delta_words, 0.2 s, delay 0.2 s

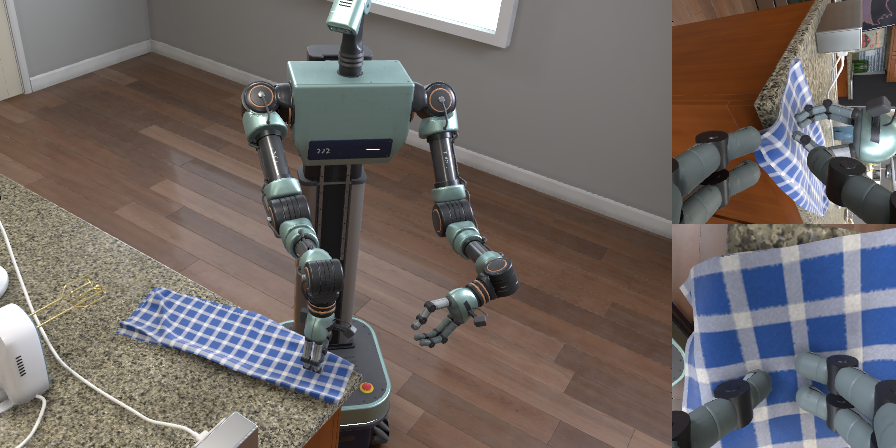R 21 1127 1103, -1 100 -5, -38 -5 -92, 14, tips 0 -16 145, 12 15 147, -12 15 147. L 252 1074 1156, -82 35 -46, -37 -93 -5, 28, tips 0 23 145, 12 -22 146, -12 -22 146. Camera 2061, 3 56 83, 100 -6 0

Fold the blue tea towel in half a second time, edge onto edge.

R left 15 down 4 near 23 tipnear 1 cw 1 tipright 1 open 1t500499501i500500500m500500500 L near 1 tipaway 0t500500500i500499500m500499500
